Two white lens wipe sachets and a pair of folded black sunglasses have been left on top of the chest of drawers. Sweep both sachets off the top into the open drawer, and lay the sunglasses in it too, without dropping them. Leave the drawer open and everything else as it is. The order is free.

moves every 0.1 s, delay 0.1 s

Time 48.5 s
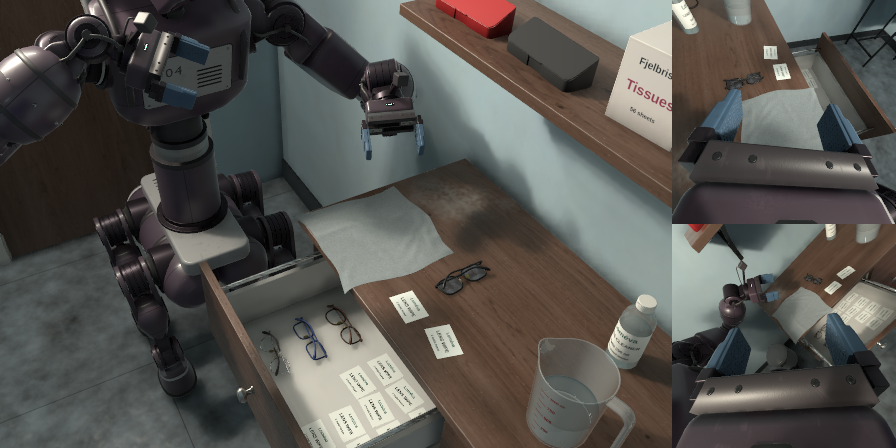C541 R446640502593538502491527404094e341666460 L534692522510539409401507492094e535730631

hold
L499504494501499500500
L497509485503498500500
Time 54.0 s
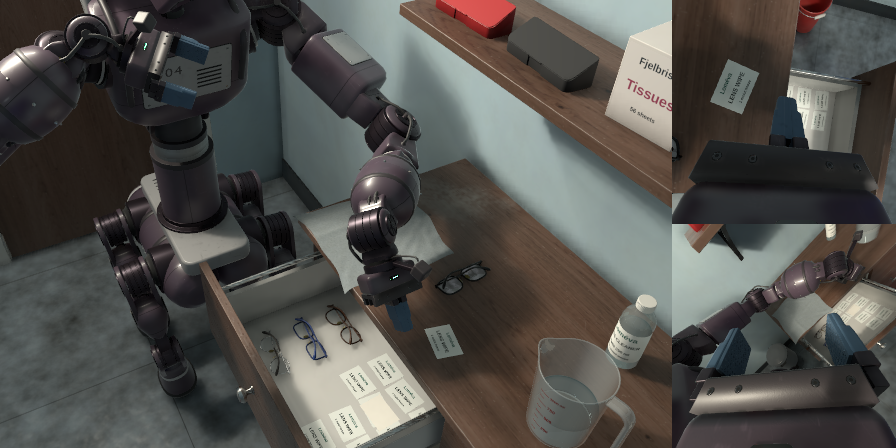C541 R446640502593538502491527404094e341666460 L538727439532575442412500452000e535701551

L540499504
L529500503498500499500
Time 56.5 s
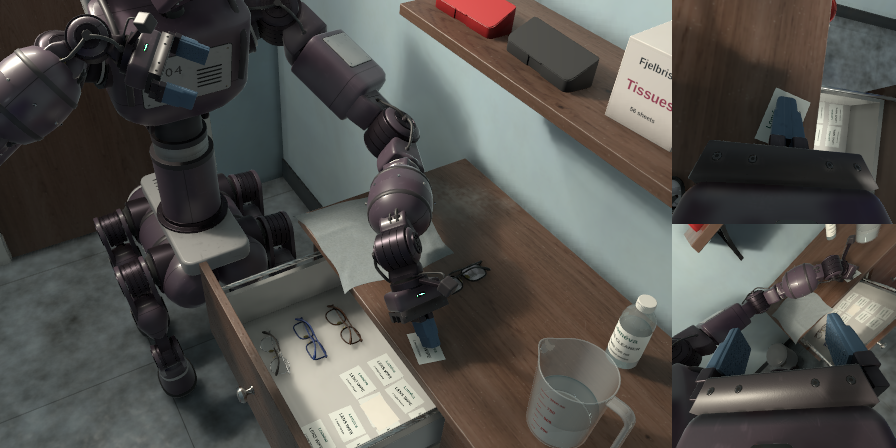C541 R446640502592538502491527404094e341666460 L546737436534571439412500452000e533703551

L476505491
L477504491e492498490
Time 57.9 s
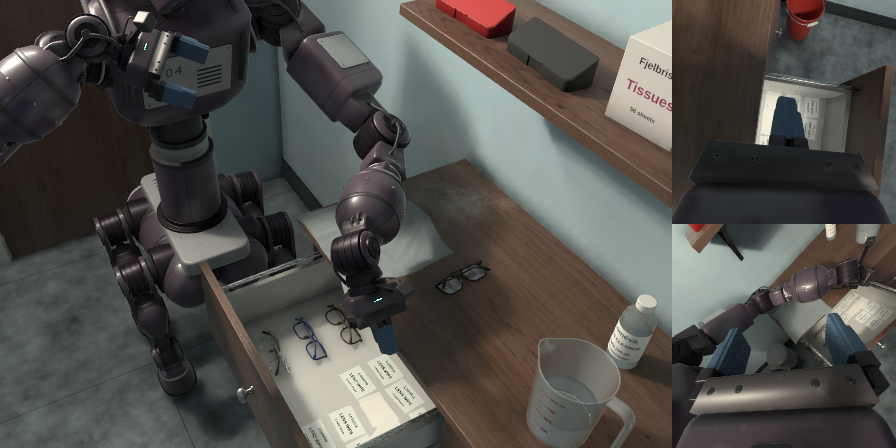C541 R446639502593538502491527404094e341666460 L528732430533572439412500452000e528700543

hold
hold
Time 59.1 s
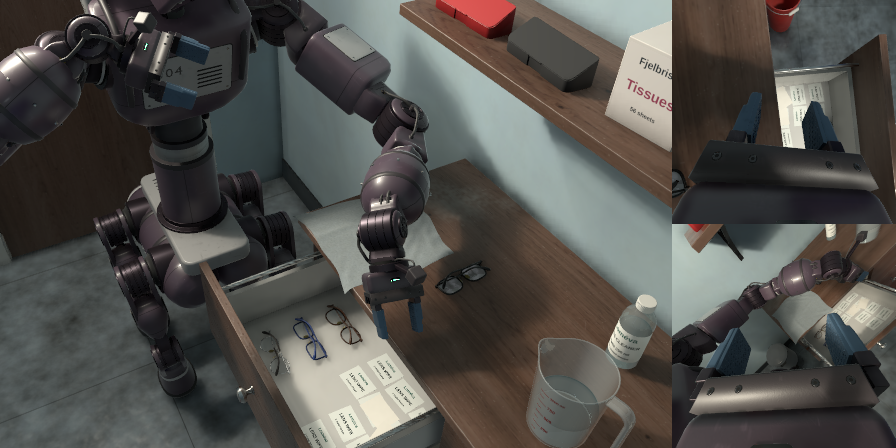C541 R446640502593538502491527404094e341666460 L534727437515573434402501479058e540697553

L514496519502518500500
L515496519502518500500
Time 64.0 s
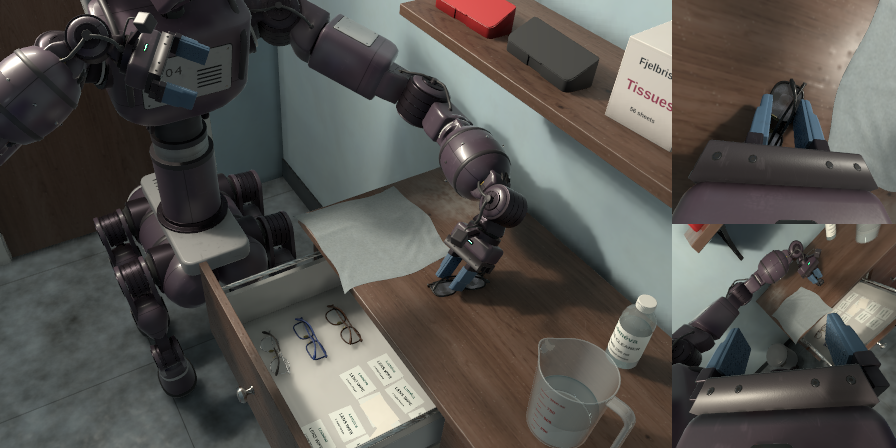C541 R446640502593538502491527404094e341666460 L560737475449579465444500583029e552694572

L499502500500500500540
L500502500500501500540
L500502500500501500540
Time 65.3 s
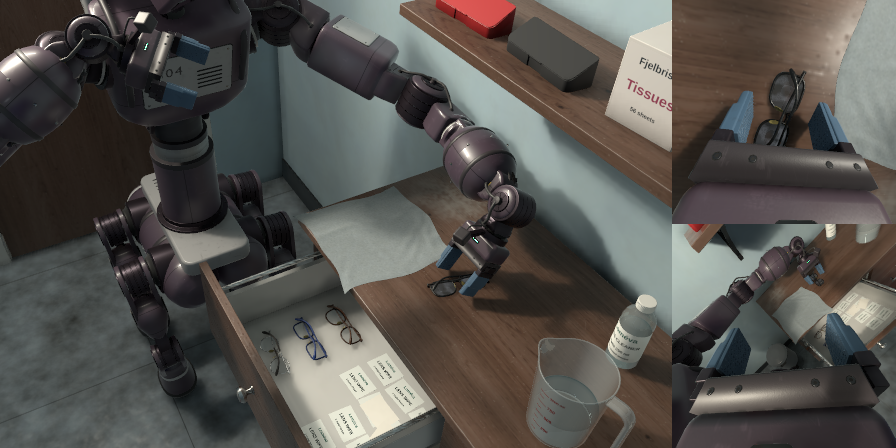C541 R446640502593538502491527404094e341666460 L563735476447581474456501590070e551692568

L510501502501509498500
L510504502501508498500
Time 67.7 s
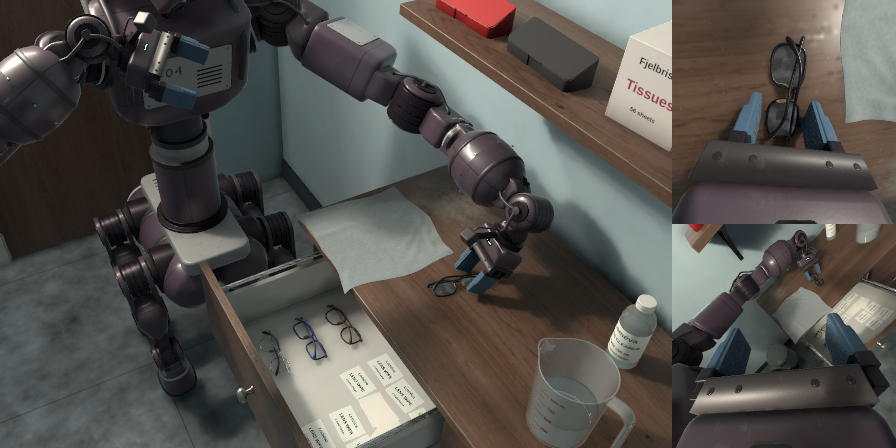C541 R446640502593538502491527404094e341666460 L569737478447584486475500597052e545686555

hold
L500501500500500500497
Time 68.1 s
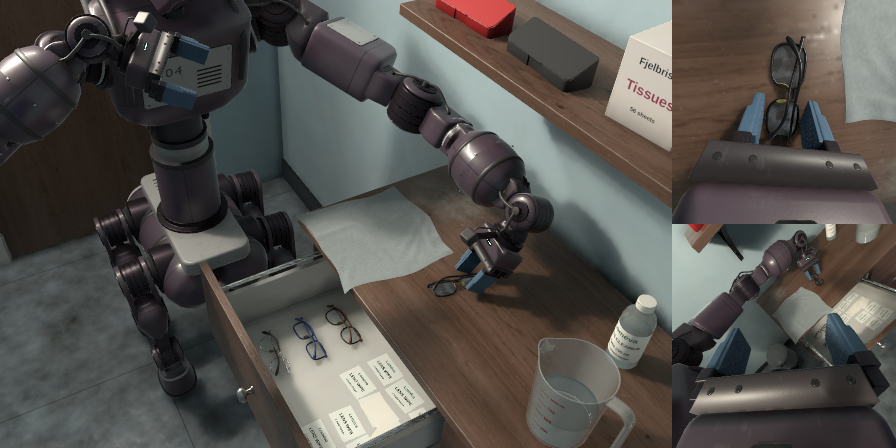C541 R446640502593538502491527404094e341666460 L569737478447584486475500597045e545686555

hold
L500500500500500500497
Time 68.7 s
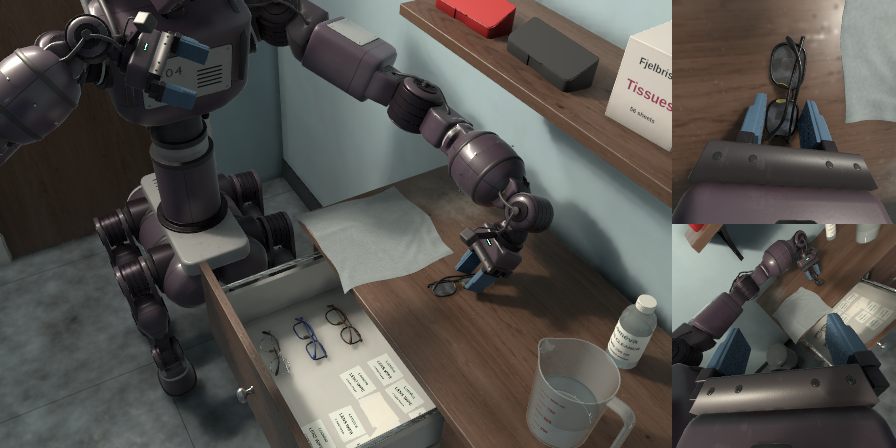C541 R446640502593538502491527404094e341666460 L569737477448584486475500597042e546686555

L493470497500488500500
L486473494500484500500
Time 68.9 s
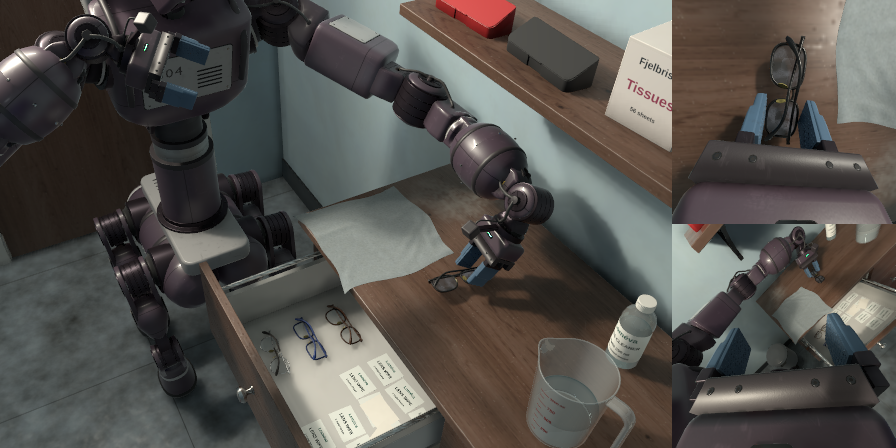C541 R446640502593538502491527404094e341666460 L569731477449584482468500595042e549685559

L481482491500481501500
L479492491500481501500
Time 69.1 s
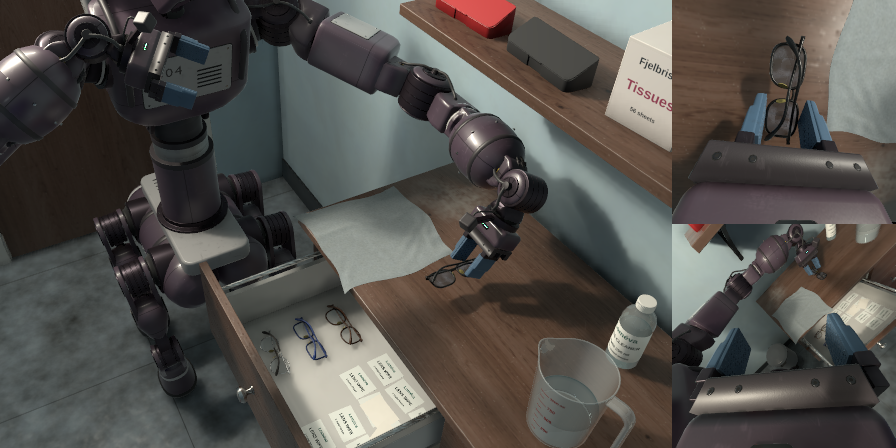C541 R446640502593538502491527404094e341666460 L565725475452584476456501590042e552685565

L477498490500481500500
L475500489499481500500
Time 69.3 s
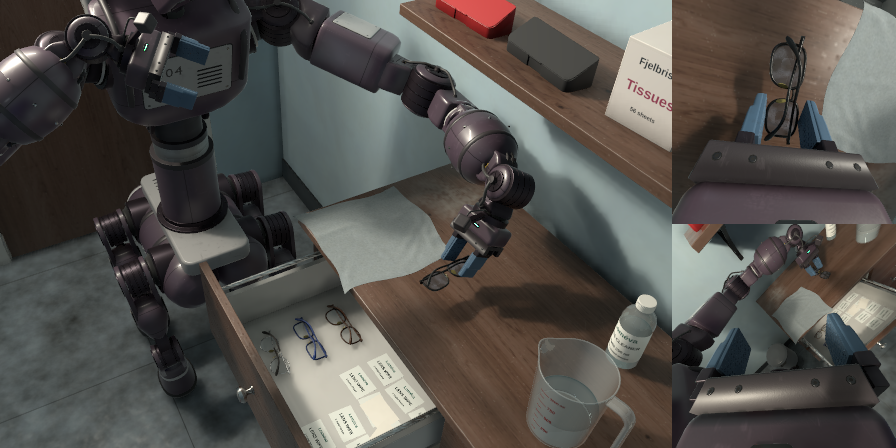C541 R446640502592538502491527404094e341666460 L562724474454584471446500584042e554686569

L474501489499481500500
L475501490500481501500
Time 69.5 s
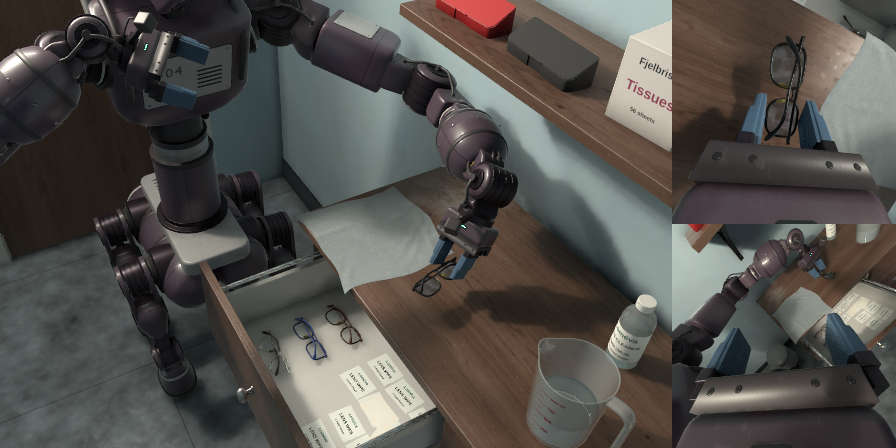C541 R446640502593538502491527404094e341666460 L555724471460584463432501574042e555687572

L475501489500481501500
L475502489500481500500e499506503
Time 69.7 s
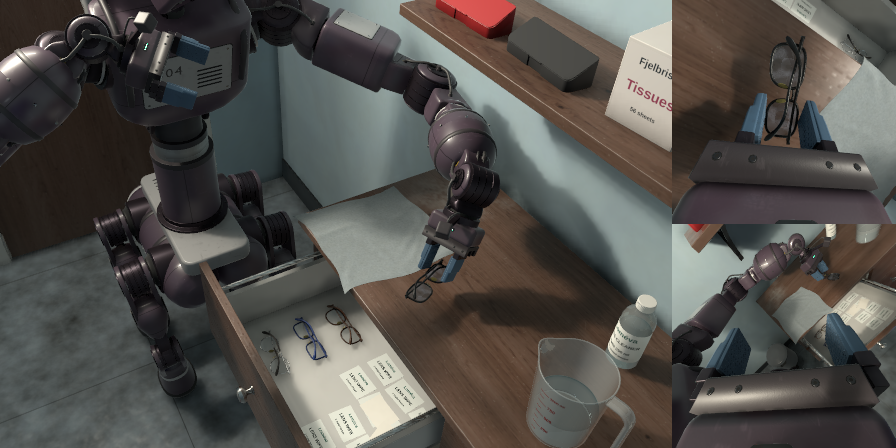C541 R446640502593538502491527404094e341666460 L550724469465584458423500563042e555688574

L475501489500481500500
L475501489499481500500
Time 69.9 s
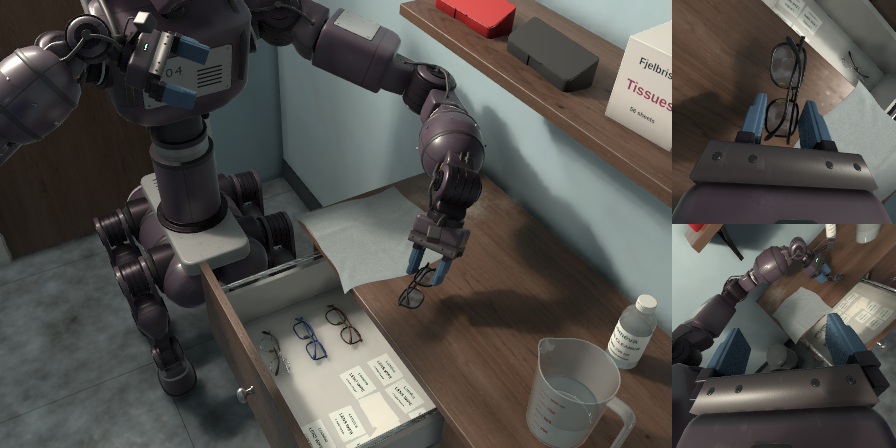C541 R446640502593538502491527404094e341666460 L544725466472584454415500552042e555689575

L475500490499481500500
L475500490500481500500
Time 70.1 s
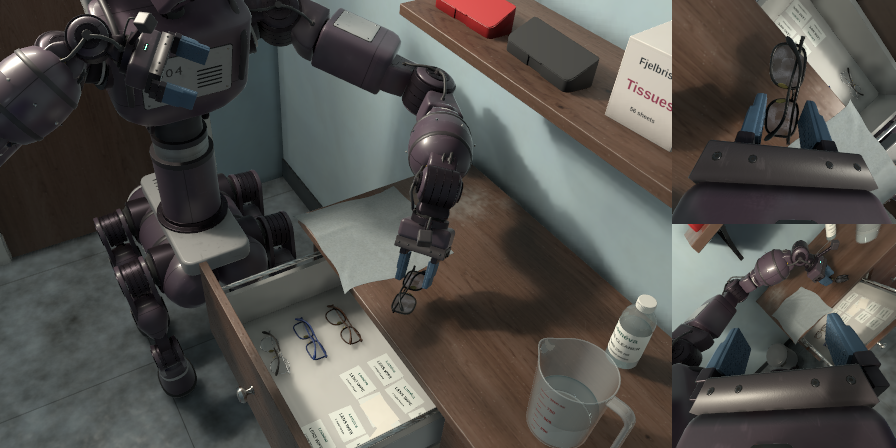C541 R446640502593538502491527404094e341666460 L539725464479584450408500540042e555689574

L475500490500480500500
L475502490500480500500
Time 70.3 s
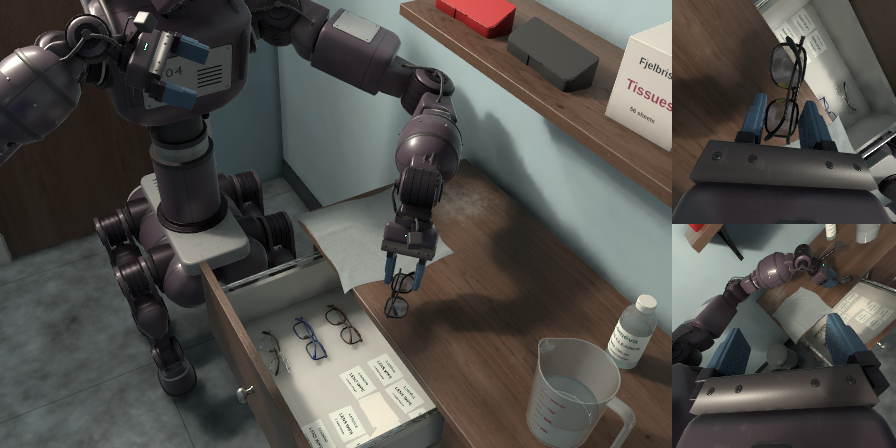C541 R446640502593538502491527404094e341666460 L534725462486584447403500526042e554690573

L476502491500481500500
L476501490500481500500
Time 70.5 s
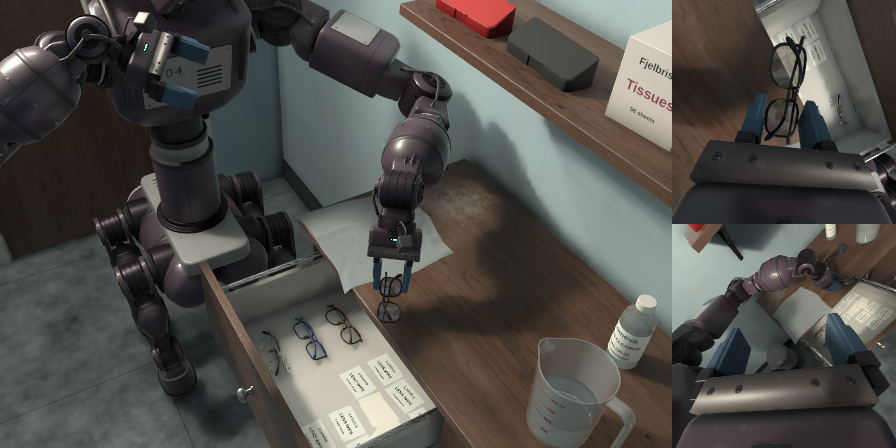C541 R446640502592538502491527404094e341666460 L529725460494584446401500512042e553691570

L475500490500481500500
L475500490500481500500
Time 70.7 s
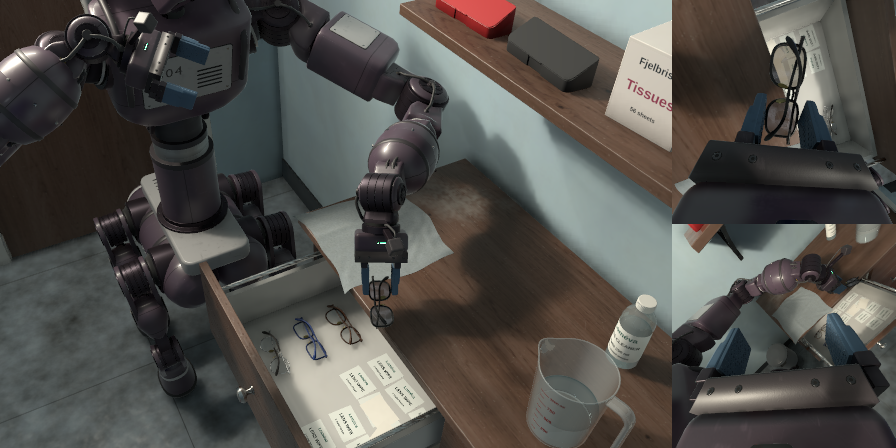C541 R446640502592538502491527404094e341666460 L523725458502584446400500498042e550692566

L475501491500481500500
L475501491499481500500
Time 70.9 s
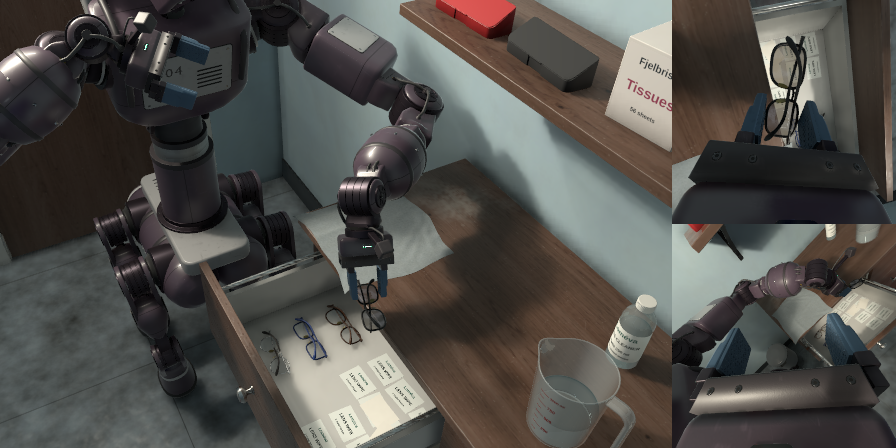C541 R446640502593538502491527404094e341666460 L518726456509584446401500484042e547693562

L475501491499481500500
L476501491500481500500
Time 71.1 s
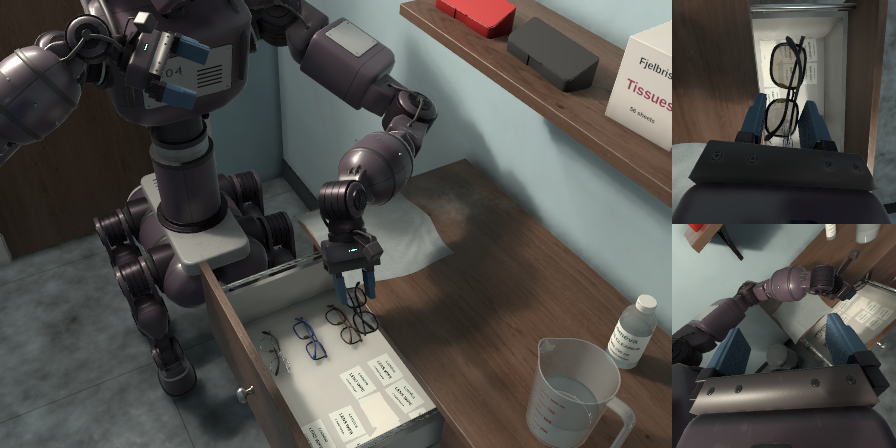C541 R446640502592538502491527404094e341666460 L513726454517584448405500470042e543695557

L478504492500481500500
L480507493500481500500
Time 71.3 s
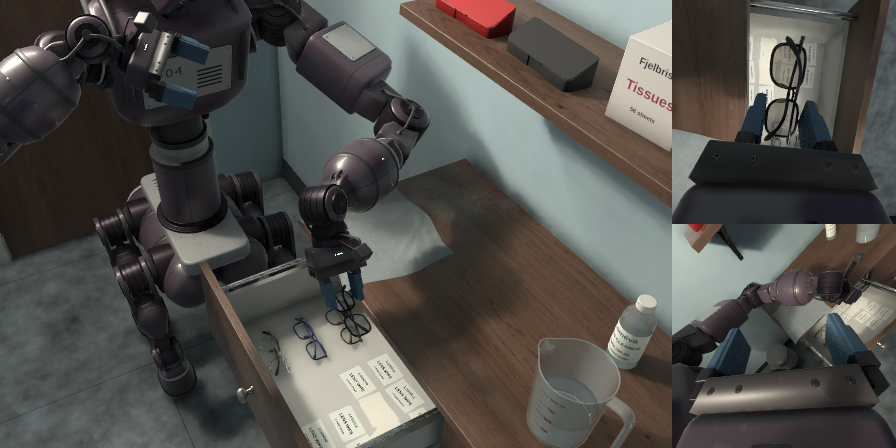C541 R446640502592538502491527404094e341666460 L508726452524584451410500457042e539697552

L481514494500481500500
L482523494500482500500
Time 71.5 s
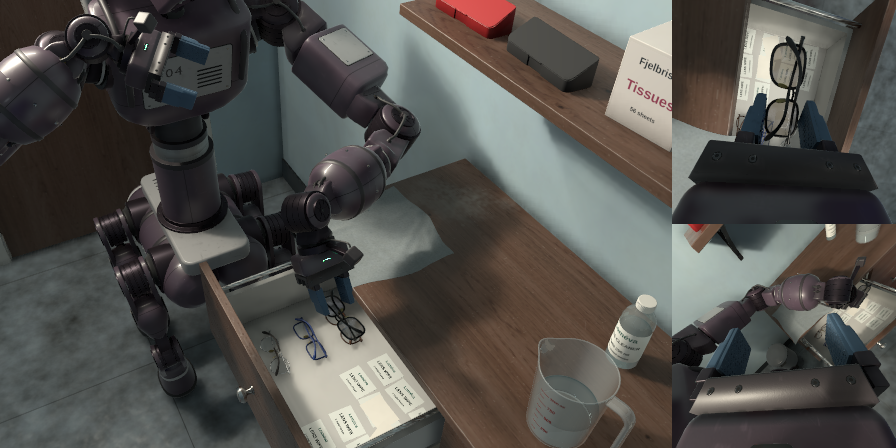C541 R446640502592538502491527404094e341666460 L503728451530584455417500444042e534698548

L486537496500485500500e480506486
L492546498500488499500e486502490
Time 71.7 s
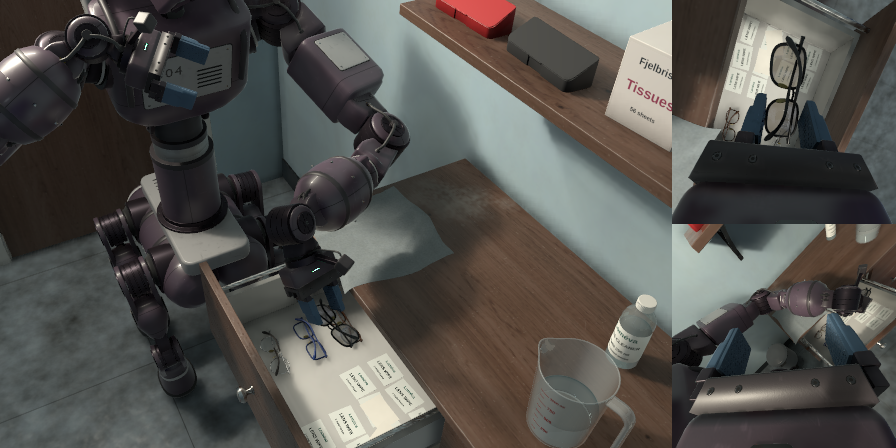C541 R446640502592538502491527404094e341666460 L499734450536584459425500434042e528701544

L497540499500491499500e490500492
L499530500500494500500e492504496
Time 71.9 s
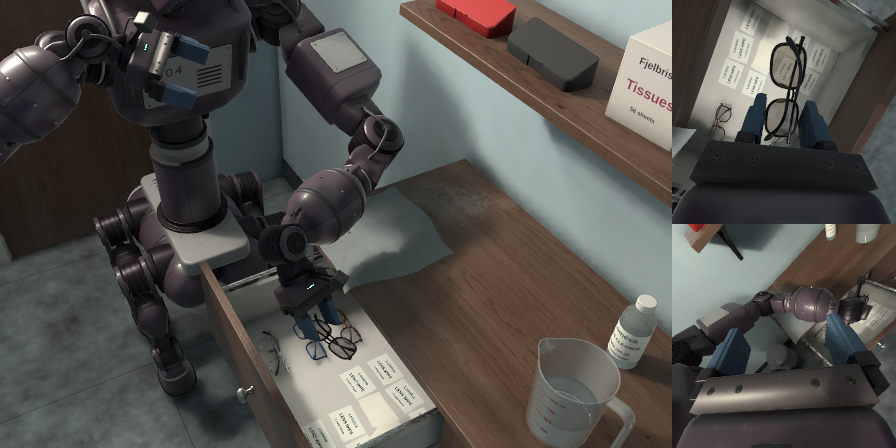C541 R446640502592538502491527404094e341666460 L498744449540584463431501428042e525701542

L500515500e496503499
L500506501500499501500
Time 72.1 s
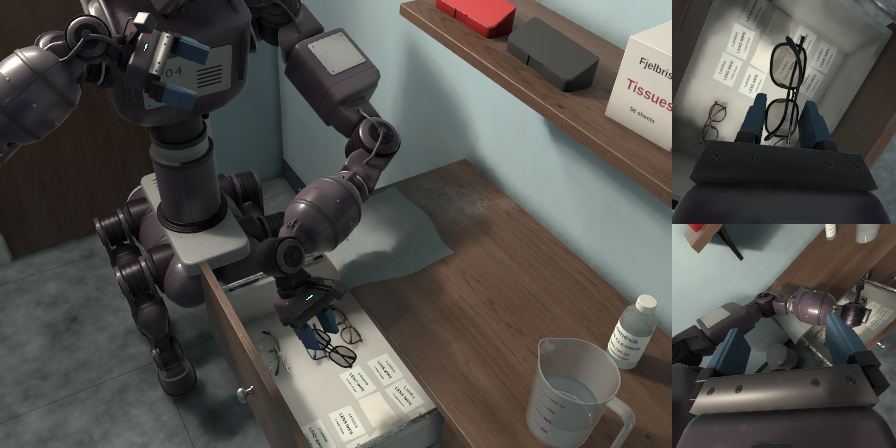C541 R446640502593538502491527404094e341666460 L498750449541584464433501425042e523702540

hold
hold
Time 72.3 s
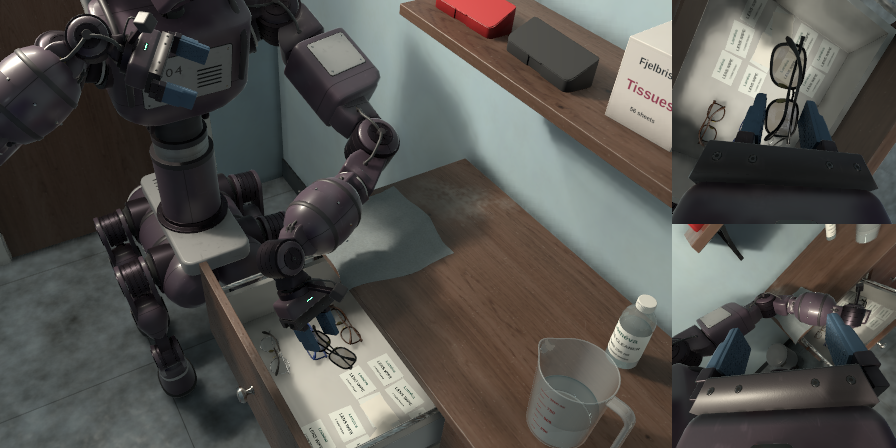C541 R446640502593538502491527404094e341666460 L498750449541584464434500425042e523702540

hold
Le504488496
Le507476491
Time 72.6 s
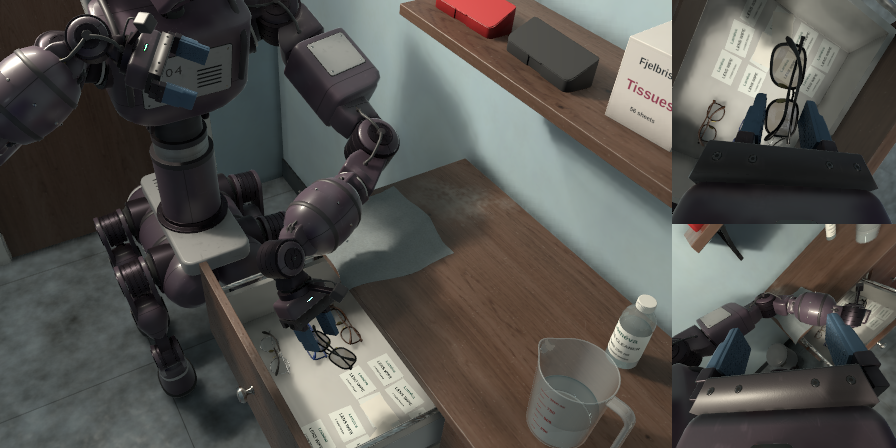C541 R446640502592538502491527404094e341666460 L498750449541584464434500425042e523702540

Le507470489
L500501501e504471489
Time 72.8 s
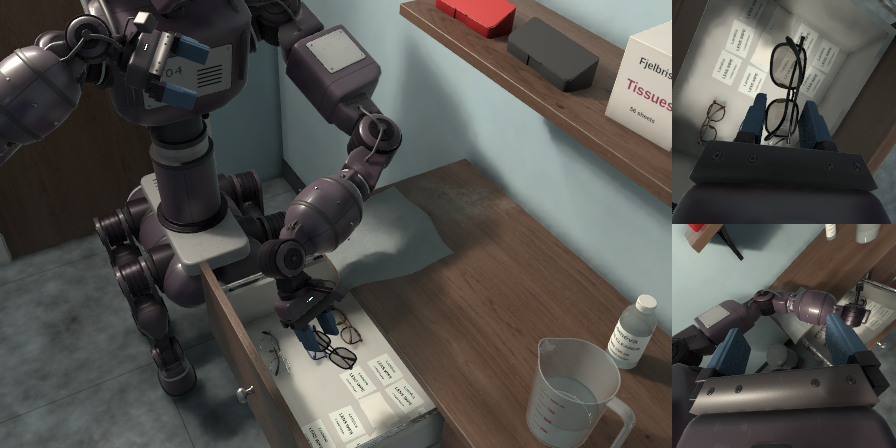C541 R446640502593538502491527404094e341666460 L498750449541584464434500425042e524698539

Le503470489
Le500470489
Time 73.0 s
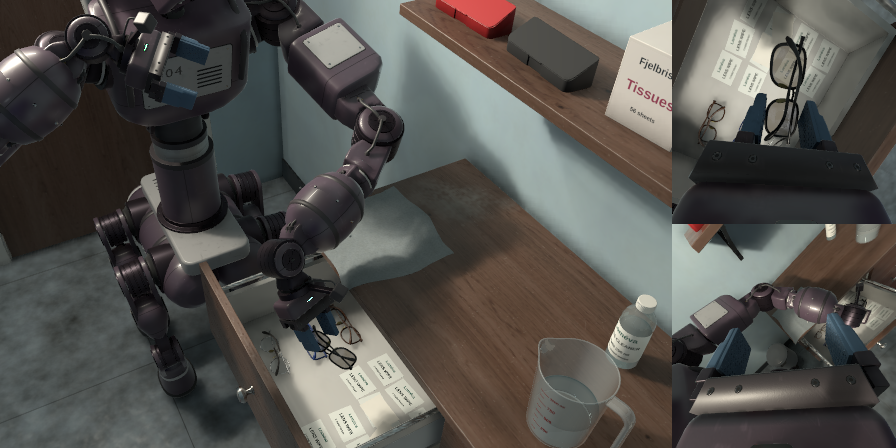C541 R446640502593538502491527404094e341666460 L498750449541584464434500425042e525691537

Le498470489
L501499500e496470489
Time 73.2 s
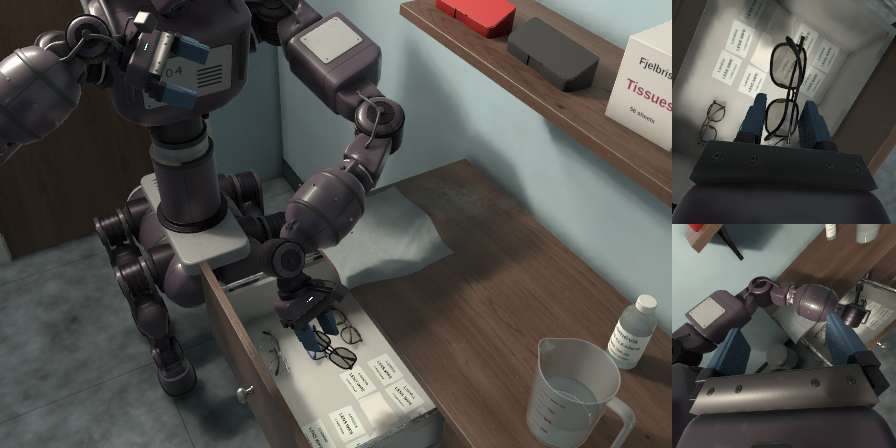C541 R446640502593538502491527404094e341666460 L498750449541584464434500425042e525685534

L501500501e495471489
L501500500e492471488
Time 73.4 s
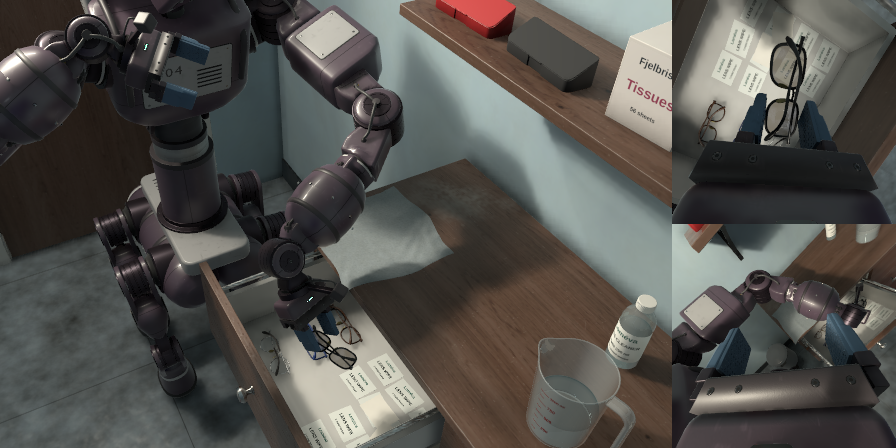C541 R446640502593538502491527404094e341666460 L498750449541584464434500425042e525679532

L501500500e490471488
Le488472489
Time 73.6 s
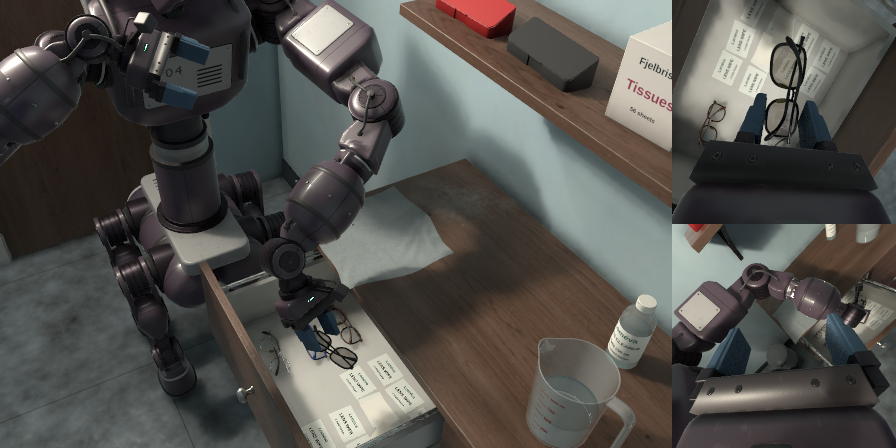C541 R446640502592538502491527404094e341666460 L498750449541584464434500425042e523672530

Le486473489
L500499501501499500500e483474489
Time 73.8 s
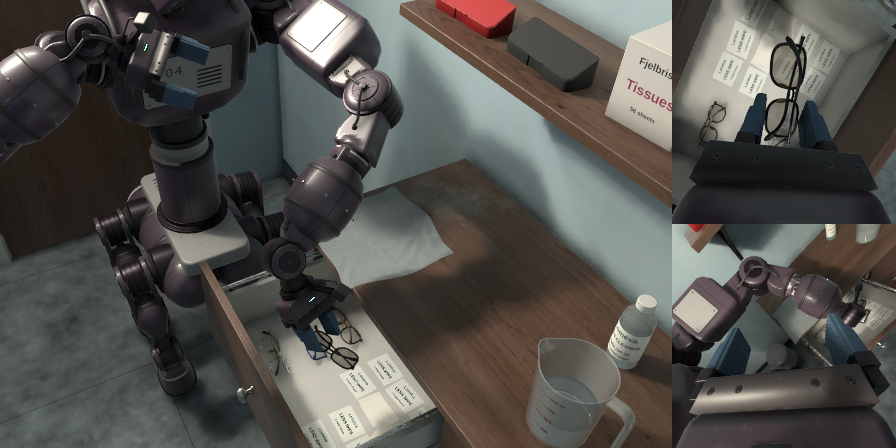C541 R446640502593538502491527404094e341666460 L498750449541584463433500425042e521666527

Le482475489
Le480476489
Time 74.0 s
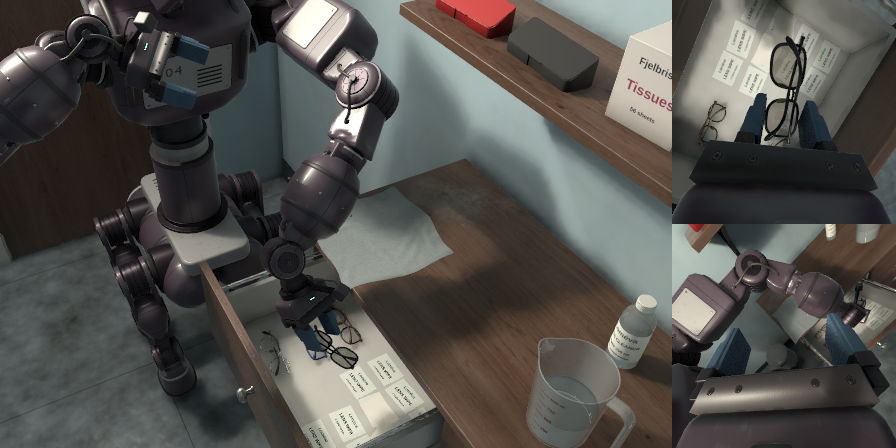C541 R446640502592538502491527404094e341666460 L498750449541584464434500425042e517661525

L501500500e480479491
Le487487495
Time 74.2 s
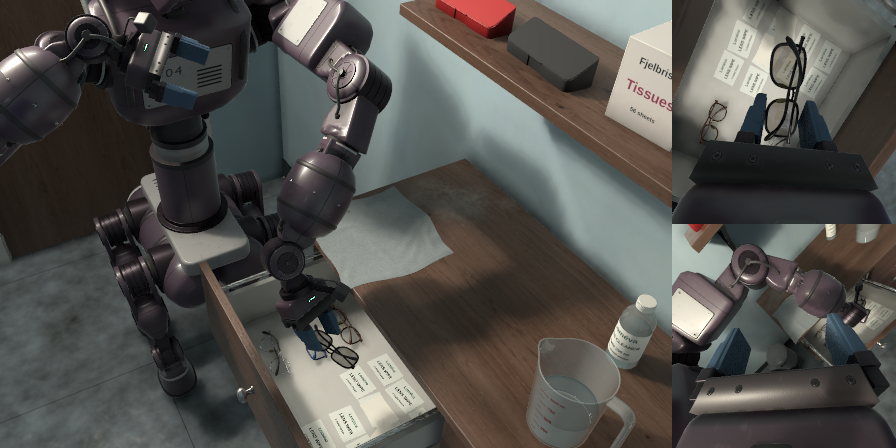C541 R446640502592538502491527404094e341666460 L498750449541584464434500425042e513656523

hold
L500501501500500500500
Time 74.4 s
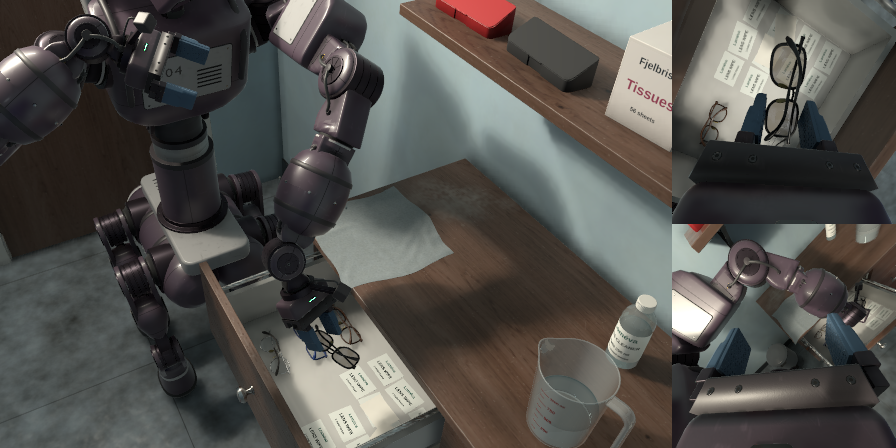C541 R446640502593538502491527404094e341666460 L498750449541584464434500425042e510652522

hold
hold
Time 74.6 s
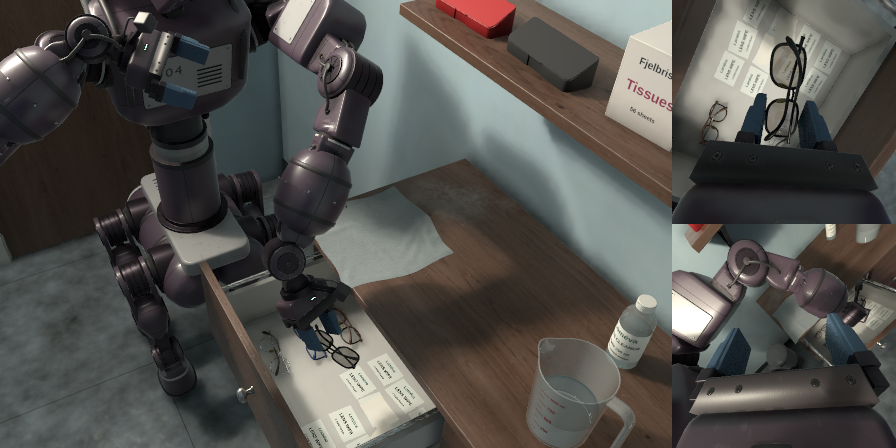C541 R446640502592538502491527404094e341666460 L498750449541584464434500425042e510652522

L499507500
L500518500
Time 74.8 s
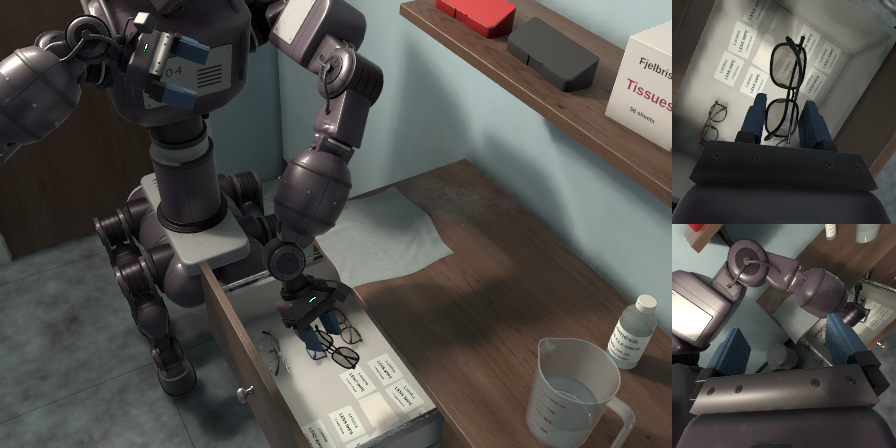C541 R446640502593538502491527404094e341666460 L498750449541584464434500425042e510652522

L500529500
L500534499
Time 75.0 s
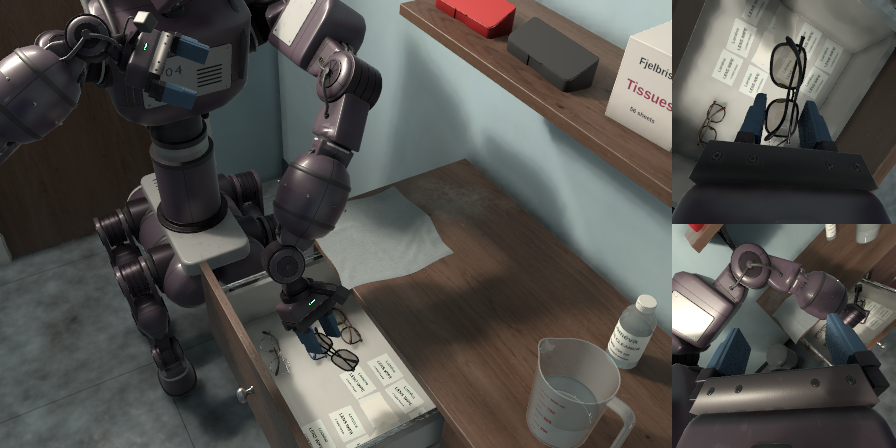C541 R446640502593538502491527404094e341666460 L498754449541584464434500425042e509656521

L499538500
L499539501
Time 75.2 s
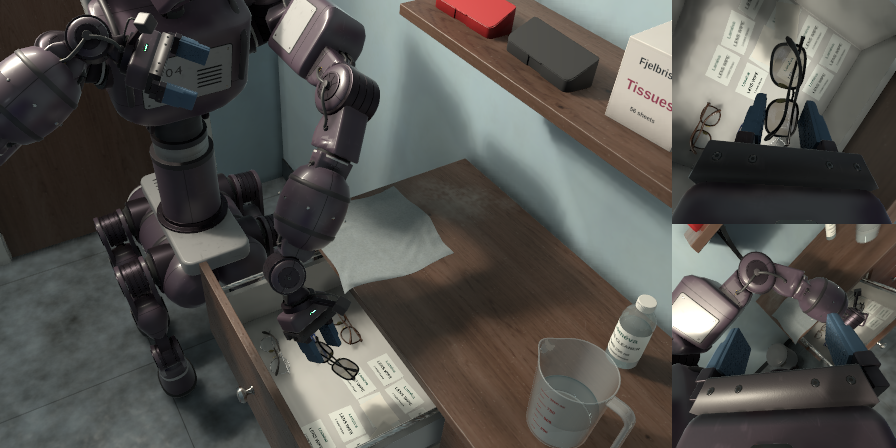C541 R446640502592538502491527404094e341666460 L498761449541584464434500425042e508662521

L499540500e495540503
L500539500
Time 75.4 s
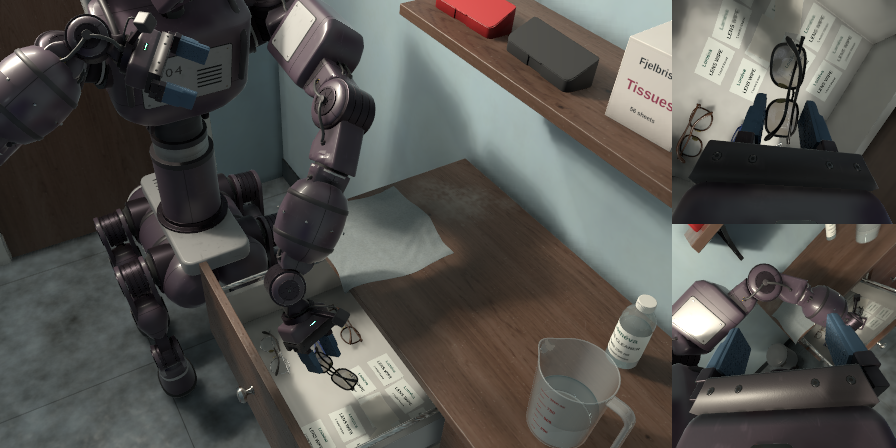C541 R446640502592538502491527404094e341666460 L498769449541584464434500425042e507669520

L500536500
L499530500
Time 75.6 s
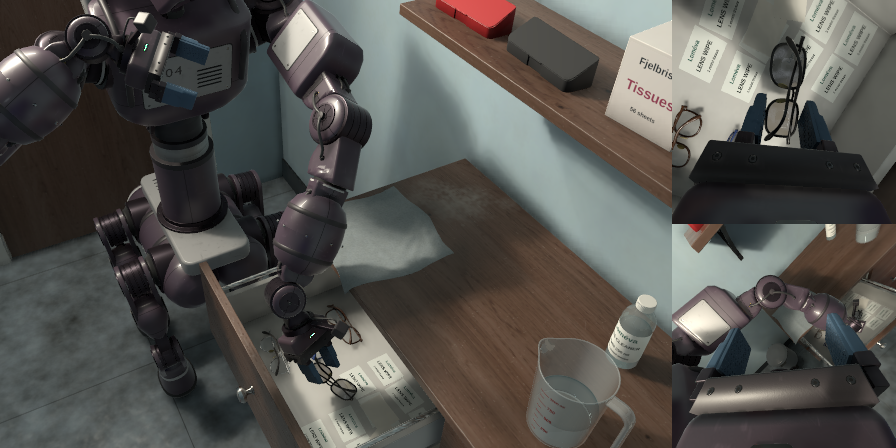C541 R446640502592538502491527404094e341666460 L498778449541584465434500425042e505678521

L499523501
L500517500
